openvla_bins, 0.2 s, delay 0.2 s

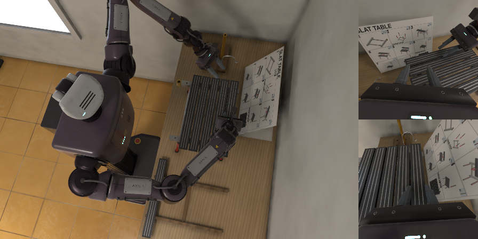R 243 -19 1391, 19 -38 90, 98 17 -13, 36. L 189 -226 1356, 63 59 50, -56 79 -24, 45. Base. Camera 1541, -6 -32 -95

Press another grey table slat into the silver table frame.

128 129 130 128 128 128 56 128 128 128 128 128 128 103 128 128 128
